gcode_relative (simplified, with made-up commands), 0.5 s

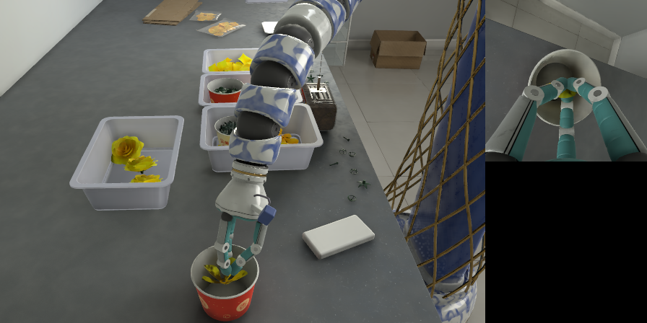R 614 586 97, 19 49 -85, 97 -20 10, 0, tips 0 -5 148, 4 5 149, -8 6 149. Camera 593 1042 645, 0 -81 -58, -100 0 0

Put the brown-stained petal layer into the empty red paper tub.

G91 G1 X-0.2 Y-0.3 Z0.9 A0.0 B0.0 C0.0 S5.1
